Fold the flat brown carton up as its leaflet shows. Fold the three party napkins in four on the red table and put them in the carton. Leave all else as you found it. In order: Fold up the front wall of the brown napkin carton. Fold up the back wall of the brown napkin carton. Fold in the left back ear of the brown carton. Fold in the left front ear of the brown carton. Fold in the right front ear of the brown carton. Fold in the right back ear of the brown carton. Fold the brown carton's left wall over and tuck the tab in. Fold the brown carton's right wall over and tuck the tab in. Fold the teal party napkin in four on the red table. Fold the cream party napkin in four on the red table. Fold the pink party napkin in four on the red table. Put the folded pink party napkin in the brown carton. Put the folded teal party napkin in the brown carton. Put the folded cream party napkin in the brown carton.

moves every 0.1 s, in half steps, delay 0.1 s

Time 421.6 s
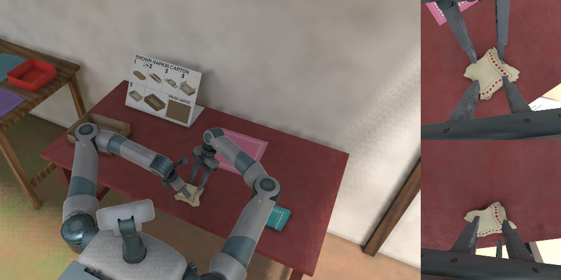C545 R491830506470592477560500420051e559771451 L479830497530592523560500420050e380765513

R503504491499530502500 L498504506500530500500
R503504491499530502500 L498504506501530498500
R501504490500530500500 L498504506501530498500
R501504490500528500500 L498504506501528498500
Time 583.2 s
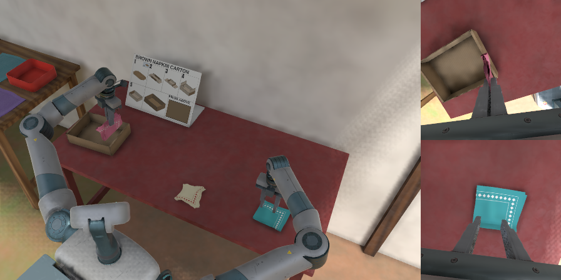C545 R569822471500600499588500453045e584756387 L385792569490599504578510438003e336749506

L403506569507478504500e504498501
L403508569507478504500
L403508569507478504500
L403510569505478504500
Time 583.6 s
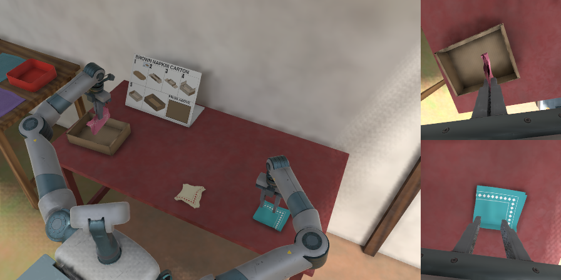C545 R569822471500600499588500453045e584756387 L369794581487599505585513448003e336749506

L403512569507478504500
L405514565507478504500
L419512555505482504500
L437508542505486504500
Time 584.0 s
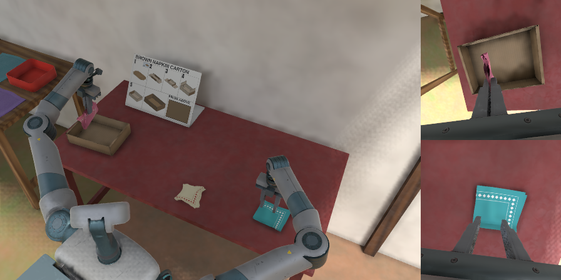C545 R569822471500600499588500453045e584756387 L354796592485599505590516460003e341750509

L465504524
hold
hold
L499500497
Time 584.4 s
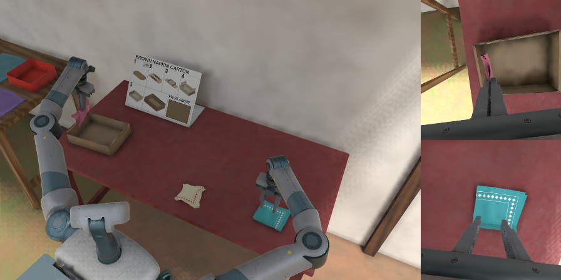C545 R569822471500600499588500453045e584756387 L347797597484599506592517464003e344750510

hold
hold
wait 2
L504498495
L504498493
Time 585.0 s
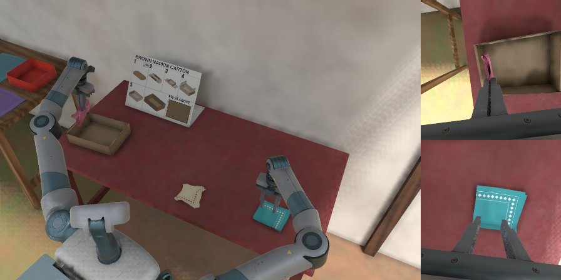C545 R569822471500600499588500453045e584756387 L347797597484598506592518464003e343750510

hold
hold
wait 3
L500510500
L501524503500498500500
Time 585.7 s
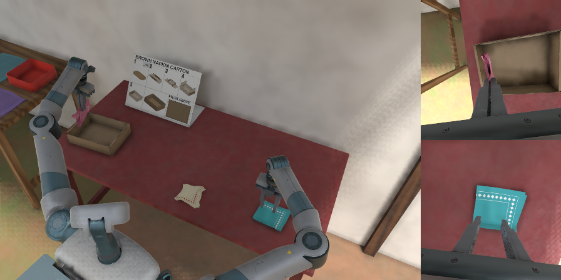C545 R569822471500600499588500453045e584756387 L348797596484598506592518464003e343750510

L501540504e511510506
L501550504
L500556506
L503558505
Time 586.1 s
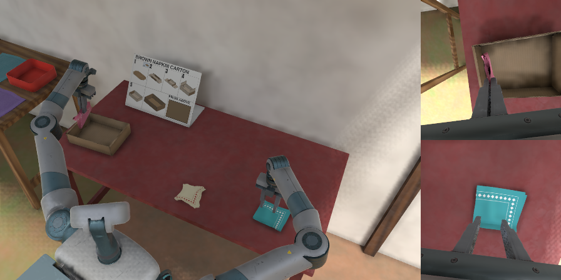C545 R569822471500600499588500453045e584756387 L348803598483598506592518465003e343753511

L503560503
L504558501502500501500
L507556498504500506500
L510552495507500511500
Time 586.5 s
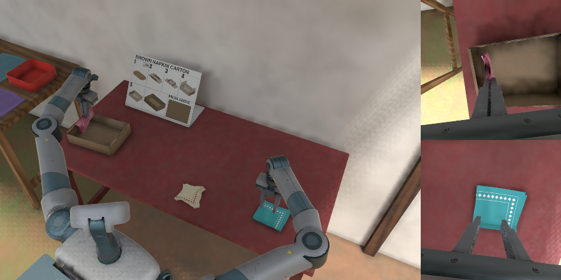C545 R569822471500600499588500453045e584756387 L348813599483598506592518465003e342757511

L513544492507500517500
L516532490506500519500
L518524489508500520500
L521518488508500520500e504498501
